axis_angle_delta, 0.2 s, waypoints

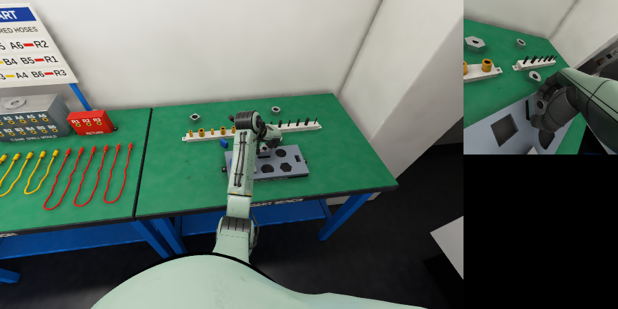R 597 -402 79, 0 0 -100, 23 -97 0, 44, tips 19 25 148, 31 88 150, 8 88 150, -14 52 67. Base. Camera 100 -31 772, 58 -26 -77, -41 -91 0

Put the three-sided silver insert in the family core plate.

position: 0.0 0.0 -0.1; rotation: -0.05 0.06 -1.00 0.3; gripper: 3.0; thumb: 0.2 2.2 -0.5; index: -0.1 -1.1 -0.2; middle: -0.1 -1.1 -0.3; ring: 0.0 0.0 0.0
